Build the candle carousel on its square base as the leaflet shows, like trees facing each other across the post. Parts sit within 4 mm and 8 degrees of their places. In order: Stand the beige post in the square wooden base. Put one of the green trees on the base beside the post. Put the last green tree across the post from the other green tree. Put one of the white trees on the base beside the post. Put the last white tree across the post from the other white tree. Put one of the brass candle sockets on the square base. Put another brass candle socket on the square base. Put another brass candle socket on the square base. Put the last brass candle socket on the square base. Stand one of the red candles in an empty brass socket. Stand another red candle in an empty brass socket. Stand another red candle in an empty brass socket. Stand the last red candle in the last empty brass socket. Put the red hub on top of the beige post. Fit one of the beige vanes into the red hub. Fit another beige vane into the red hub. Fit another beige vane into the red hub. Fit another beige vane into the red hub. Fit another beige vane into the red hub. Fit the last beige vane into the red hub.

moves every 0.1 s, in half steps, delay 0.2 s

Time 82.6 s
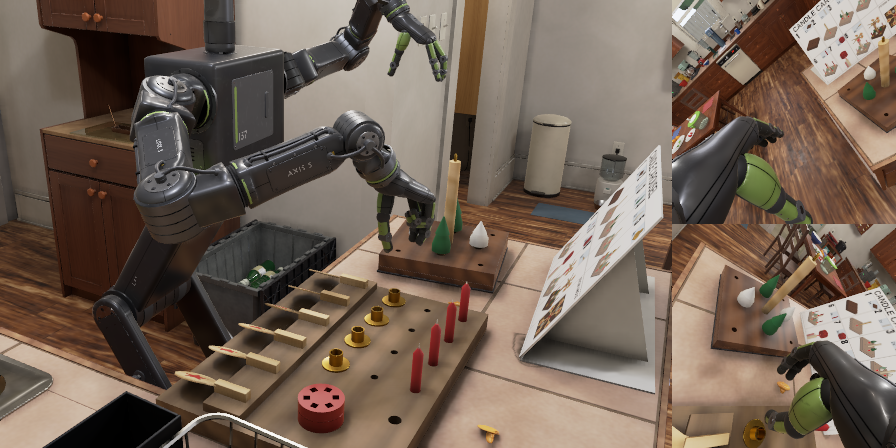C521 R530608505504600494582500558049t515515625i524579625m507579626r490540566l479539559e442581472 L549557643500600500409500542096t515512623i521394624m504394625r487393622l472396602e511553713

R489534465506516504500
R493530480502510502500
R495518492
hold
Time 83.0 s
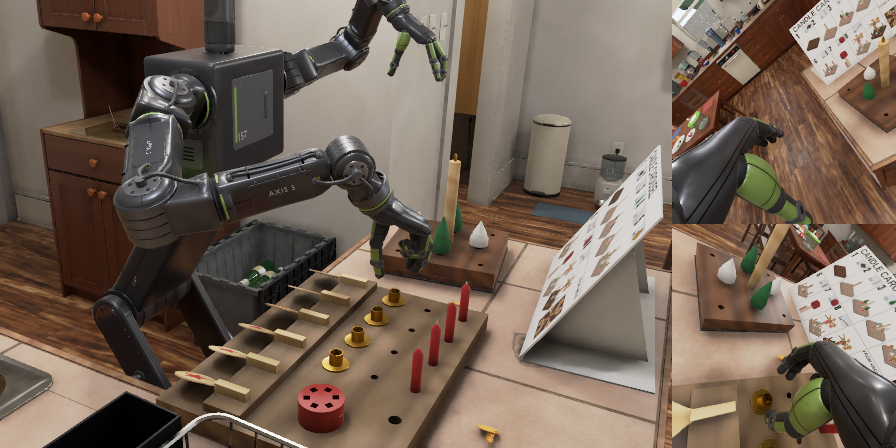C521 R528615496500600500590500544049t515515625i524579625m507579626r490540566l479539559e435582471 L549557642500600500409500542096t515512623i521394624m504394625r487393622l472396602e511553713

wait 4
R498498502
hold
hold
hold
R498516500t500505500i500495500m500494500
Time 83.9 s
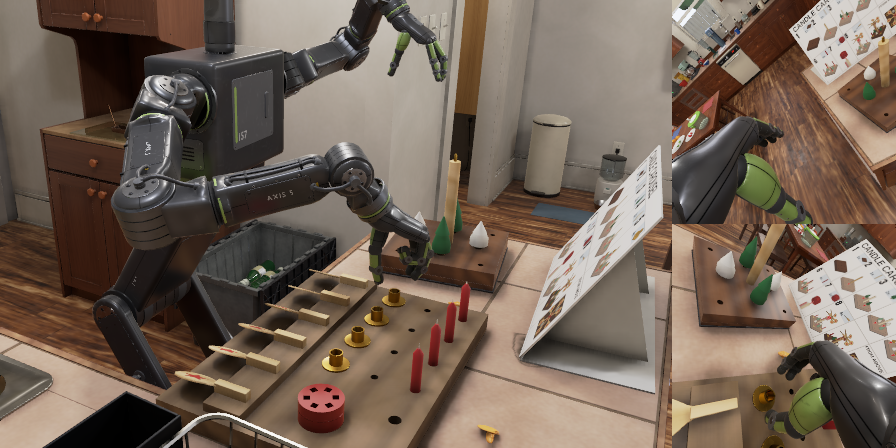C521 R528617495500600500590500543049t515515625i524579625m507579626r490540566l479539559e434583471 L549557642500600500409500542096t515512623i521394624m504394625r487393622l472396602e511553713

R496536500
R496540500t500505500i500495500m500494500
R498532498t500505500i500495500m500494500e494504500
R498518500t500504500i500495500m500494500
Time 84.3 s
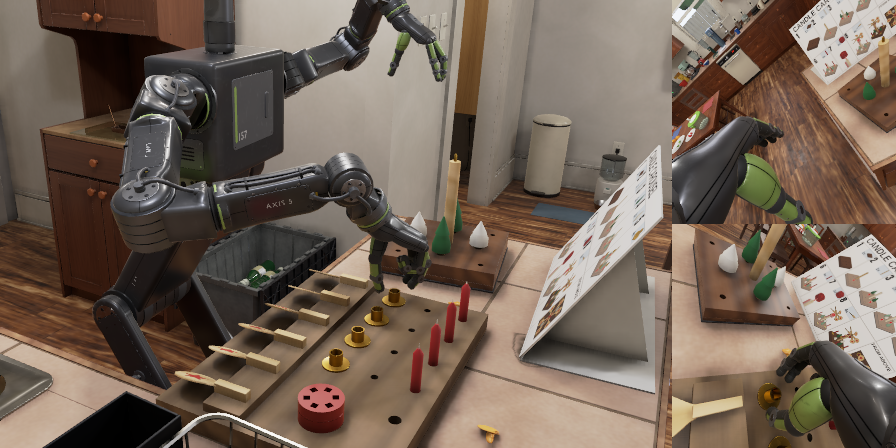C521 R528622495500600500590500543040t515519625i524574625m507573626r490540566l479539559e434584471 L549557642500600500409500542096t515512623i521394624m504394625r487393622l472396602e511553713

Rt500504500i500495500m500494500
Rt500505500i500495500m500494500
Rt500505500i500495500m500494500
Rt500505500i500495500m500494500
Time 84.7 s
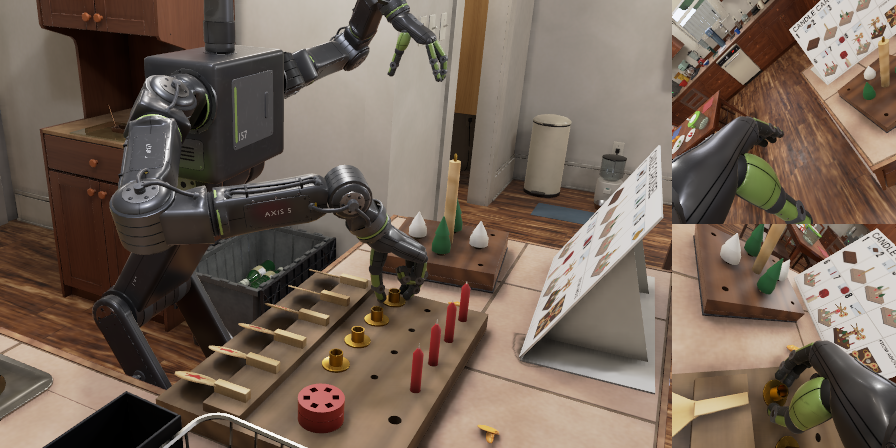C521 R528626495500600500590500543028t515524625i524568625m507566626r490540566l479539559e433585471 L549557642500600500409500542096t515512623i521394624m504394625r487393622l472396602e511553713

Rt500505500i500494500m500494500
Rt500505500i500494500m500494500
Rt500501500i499494500m500499499
Ri499494500
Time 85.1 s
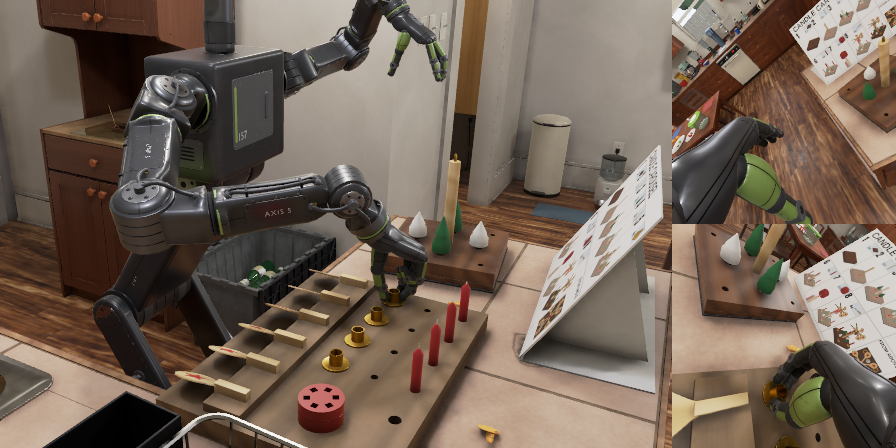C521 R528626495500600500590500543016t515529625i524561626m507559626r490540566l479539559e433585471 L549557642500600500409500542096t515512623i521394624m504394625r487393622l472396602e511553713

Rt500505498i499498499m500495498
Rt500511497i499497498m499492498r500500498l500501499
Rt501515496i499495497m499492497r500500497l501500497
Rl501500497
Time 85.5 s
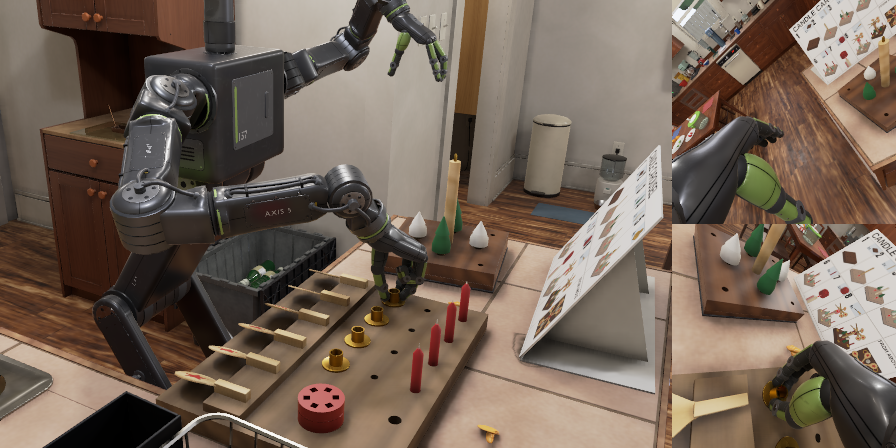C521 R528626495500600500590500543014t515530625i524558626m507558626r490540566l479539559e433585471 L549557643500600500409500542096t515512623i521394624m504394625r487393622l472396602e511553713

Rr500500497l501500497
Rr500500497
Rl500500498
R498496500r499500497l500500498
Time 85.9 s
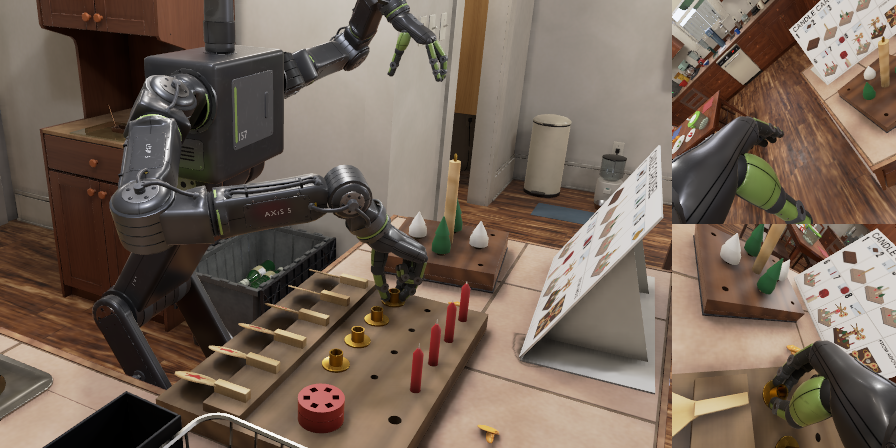C521 R528626495500600500590500543012t516531625i524558625m506558626r491540562l480539556e433585471 L549557642500600500409500542096t515512623i521394624m504394625r487393622l472396602e511553713

R498486500
R498476500t500513496r500501497l500501498
R500468502
R502462504
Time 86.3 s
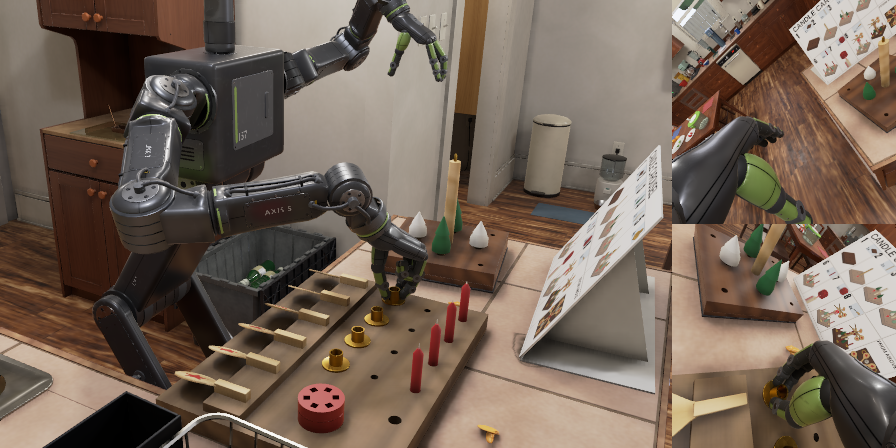C521 R528624495500600500590500543012t516531625i524558625m506558626r490540559l479539553e433585471 L549557642500600500409500542096t515512623i521394624m504394625r487393622l472396602e511553713

R515456513t500514496i499494498m500492497r499501498l500501499
R530456524t500516495i499493498m500491496
R549460539t500517495i498492498r500501499l500501499
R566466549t500515496i498494498m499491496r500502499
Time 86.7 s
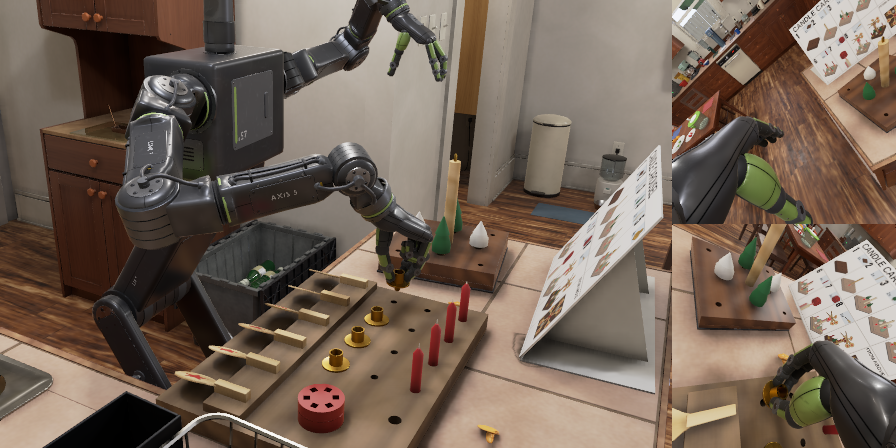C521 R530616497500600500590500543012t515531624i524558625m506558626r490541557l479541552e436583471 L549557642500600500409500542096t515512623i521394624m504394625r487393622l472396602e511553713

R576472559t500512497i499495498m499492497
R580478560500500502500
R582484560t500514496i499494498
R580488560t501516495m500491496
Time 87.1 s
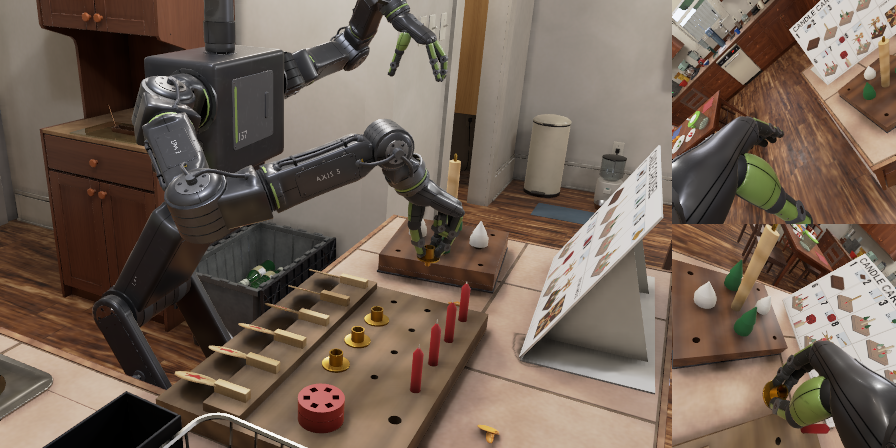C521 R545610508499600500590501543012t515531625i524558625m506558626r490543556l478541551e452582476 L549557642500600500409500542096t515512623i521394624m504394625r487393622l472396602e511553713

R578498561t501518495i498493498
R574506555
R559516544e555492544
R540524531t500516495
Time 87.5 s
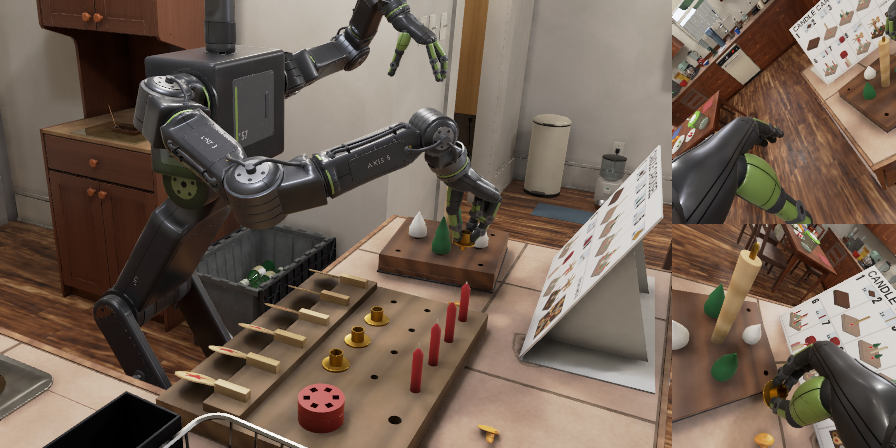C521 R563609522498600500590502543011t516532625i524558625m506558626r490543556l478541551e471580487 L549557643500600500409500542096t515512623i521394624m504394625r487393622l472396602e511553713

R521528517
R508528505
R500518500
hold
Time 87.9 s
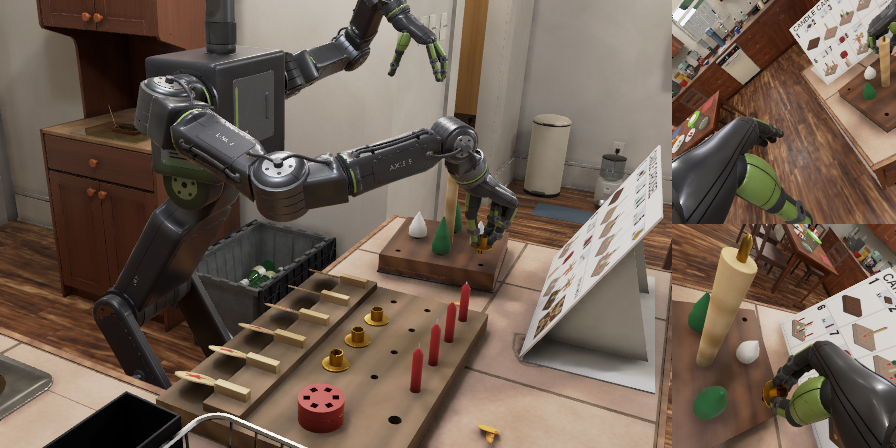C521 R571614528498600499590502543011t516532625i524558626m506558626r490543556l478541551e480580494 L549557643500600500409500542096t515512623i521394624m504394625r487393622l472396602e511554713

hold
hold
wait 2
R496498496t499516495i499492497
hold
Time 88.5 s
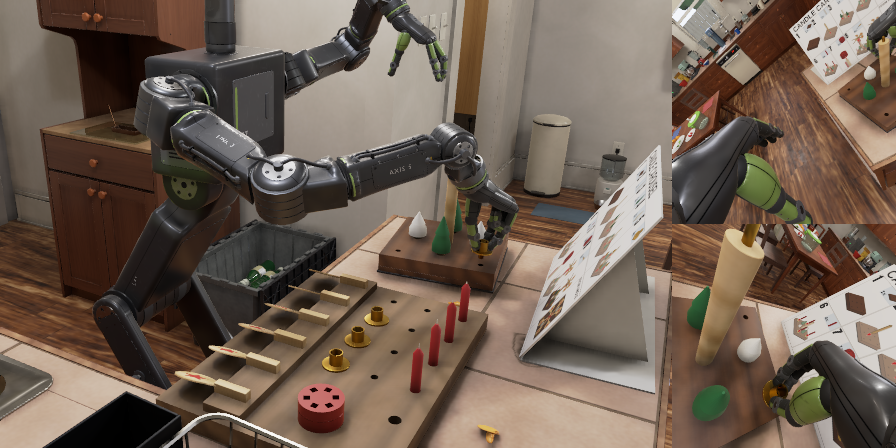C521 R571616528499600499590501543011t516532625i524558626m506558626r490543556l478541551e480581495 L549557643500600500409500542096t515512623i521394624m504394625r487393622l472396602e511554713

hold
hold
R498502498
R496506496
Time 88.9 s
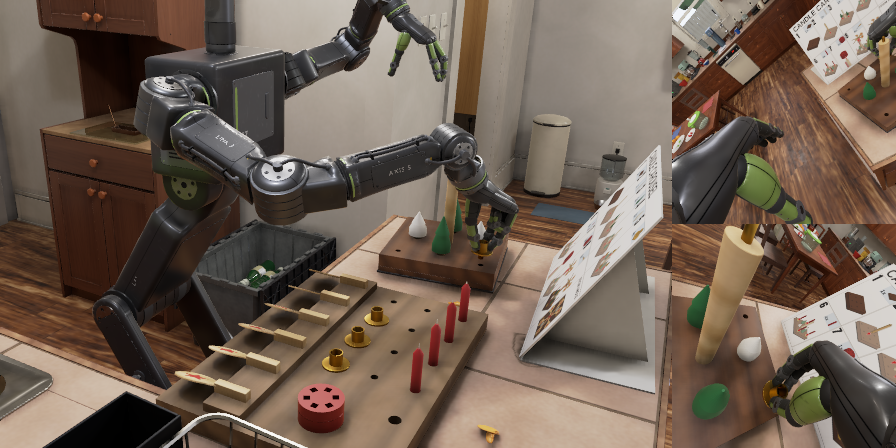C521 R571616528499600499590501543011t516532625i524558625m506558626r490543556l478541551e480581495 L549557643500600500409500542096t515512623i521394624m504394625r487393622l472396602e511554713

R496508498
R498508498
R500508498
R500508498
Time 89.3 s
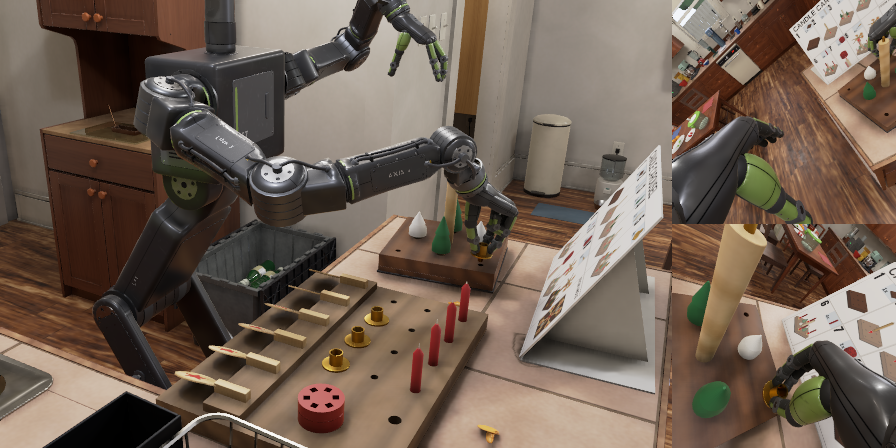C521 R571617528499600499590501543011t516532625i524558625m506558626r490543556l478541551e479582495 L549557643500600500409500542096t515512623i521394624m504394625r487393622l472396602e511554713

R498508498
R496510500
R496512500
R496512500
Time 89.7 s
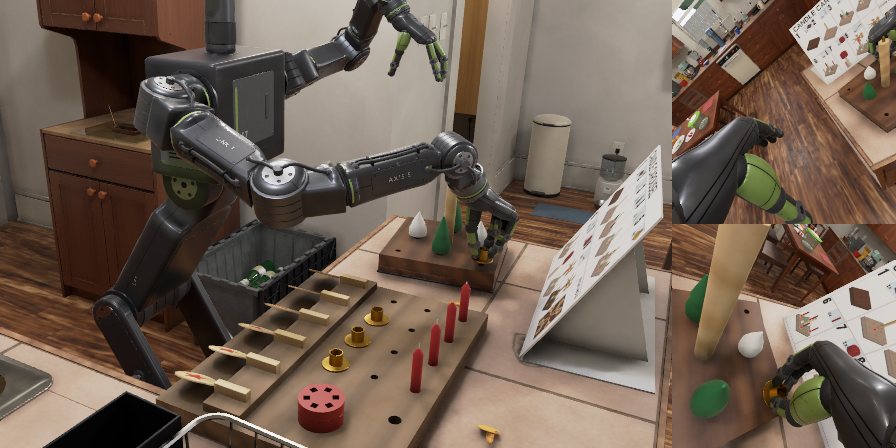C521 R572620528499600499590501543011t516532625i524558625m506558626r490543556l478541551e479583495 L549557643500600500409500542096t515512623i521394624m504394625r487393622l472396602e511554713

R498506498
hold
hold
hold
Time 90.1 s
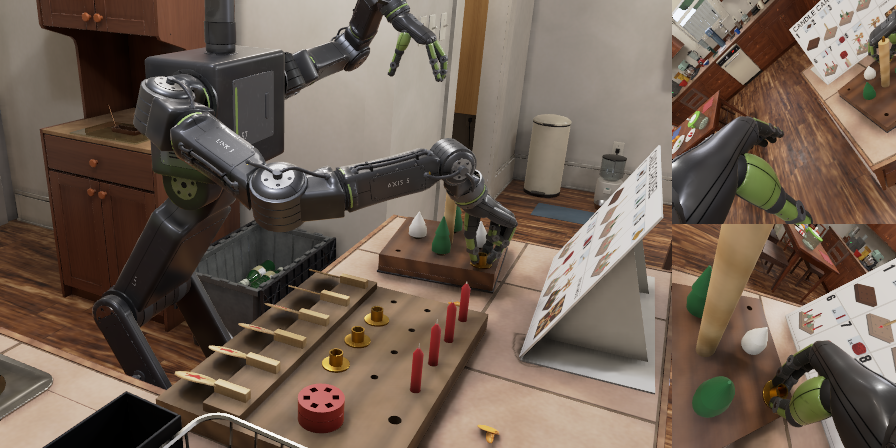C521 R572622528499600499590501543011t516532625i524558625m506558626r490543556l478541551e479585495 L549557643500600500409500542096t515512623i521394624m504394625r487393622l472396602e511554713

hold
Rt499512496i498495498m500493497
Rt499504499i499498499m500498499
R498500498t500499500i500501500m500501500
Rt500497500i501503500m500503500
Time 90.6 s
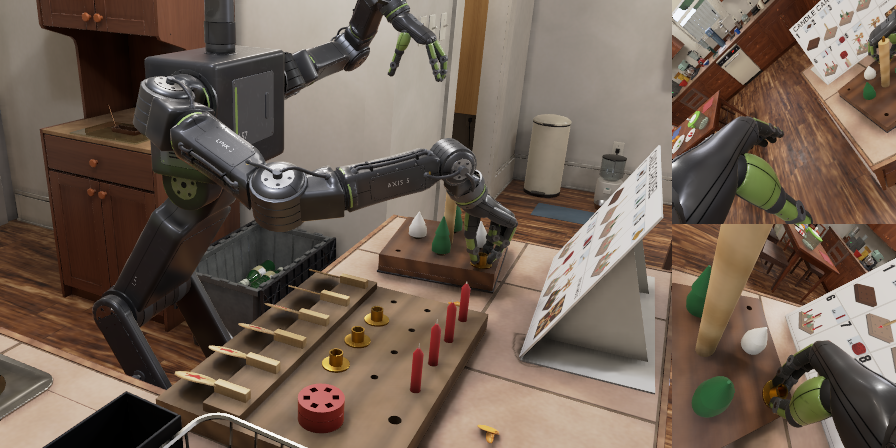C521 R572622528499600499590501543012t515531625i524558625m507558626r490543556l478541551e479585495 L549557643500600500409500542096t515512623i521394624m504394625r487393622l472396602e511553713

Rt500496500i500505500m500505500
Rt500488499i501514500m500516499r500498504l500500503
R496498500t500492499i499512500m500513499l500499503
Ri499507500m500507499r500498506l501498506
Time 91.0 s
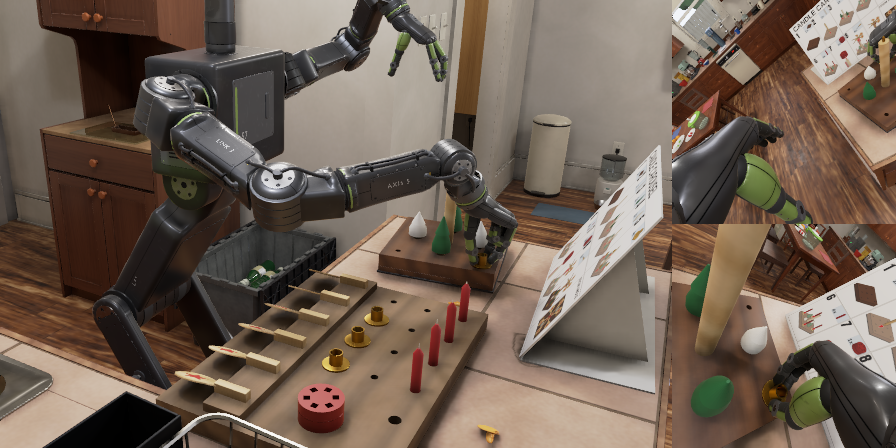C521 R572623527499600499590501543020t515527625i524563625m507562626r490543556l478541551e479585495 L549557643500600500409500542096t515512623i521394624m504394625r487393622l472396602e511553713

Rr500500504l500499503
Rt500501500r500500504l500500503
R498494500l500500502
R498482500r500500502
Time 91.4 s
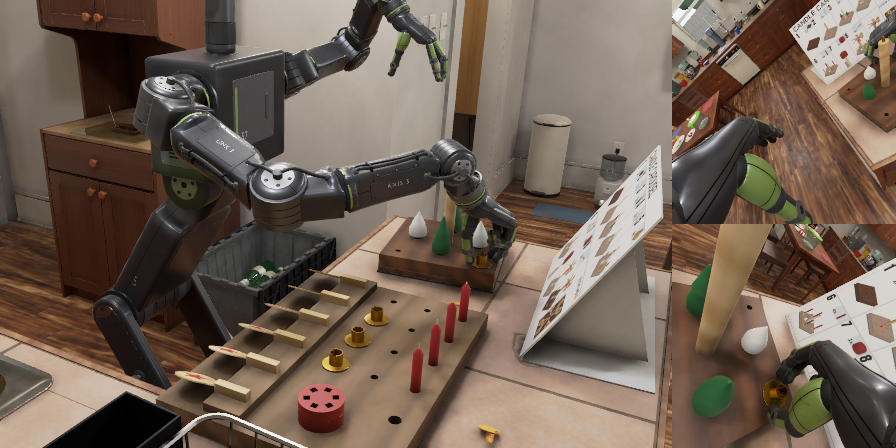C521 R572623528499600499590501543037t515520624i524572625m507573625r490541563l478540556e479585495 L549557643500600500409500542096t515512623i521394624m504394625r487393622l472396602e511554713

R496466498r500500502
R494456496l501500501
R487456491498500500500r500499501
R472460478496500500500
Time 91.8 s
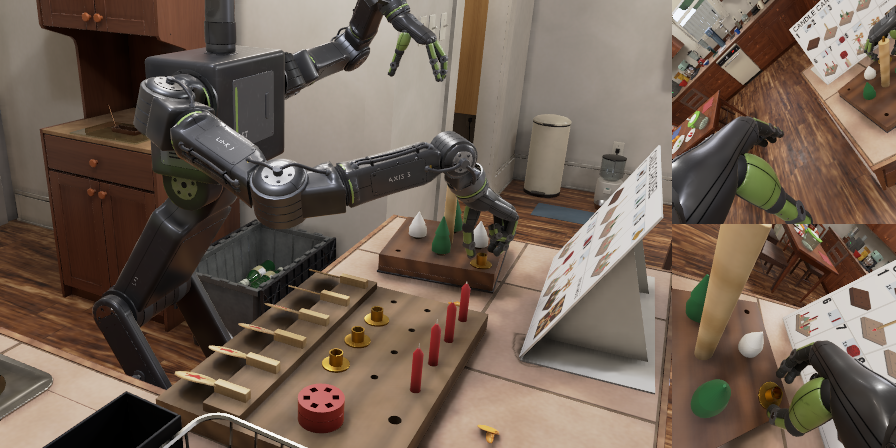C521 R571618527499600499590501543036t515521624i524572625m507573625r490541565l478540558e479583495 L549557643500600500409500542096t515512623i521394624m504394625r487393622l472396602e511554713

R457464465496500498500l500499501
R440472450494500496500
R427478439492500495500
R421484435490500495500e424494447
